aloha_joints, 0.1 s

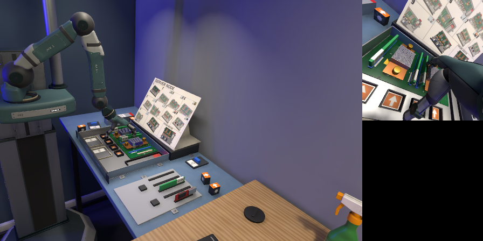R joints -74 44 133 -30 0, 159 409 898, -2 -6 -100, 27 96 -6, 96, tips 15 -26 114, 21 122 114, 4 120 116. Torso joints 766. Base. Camera 1273 -109 1548, -70 59 -40, 61 79 9
[-1.298, 0.776, 2.313, -0.531, -0.002, 1.00, 0.015, -0.026, 0.114, 0.021, 0.122, 0.114, 0.004, 0.120, 0.116, 0.766, 0.000, 0.000, 0.000]

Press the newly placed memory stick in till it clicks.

[-1.295, 0.835, 2.289, -0.559, -0.005, 1.00, 0.015, -0.027, 0.114, 0.022, 0.121, 0.115, 0.004, 0.121, 0.116, 0.765, 0.000, 0.000, 0.000]
